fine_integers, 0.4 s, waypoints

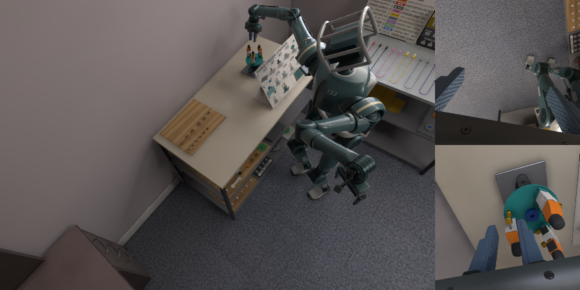R 143 -785 215, 12 5 -99, -46 89 -1, 26. L 313 475 461, 0 0 -100, 0 -100 0, 110. Base. Camera 779 719 1548, -6 -52 -85, -92 36 -15
14304,-78460,21482,-7155,29264,343,2610,31331,47489,46120,31407,-2,5,11000,0,0,0

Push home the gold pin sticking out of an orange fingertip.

15878,-77871,16305,-6907,27032,1351,2610,31374,47494,46105,31417,-1,1,11000,-8,1,-1
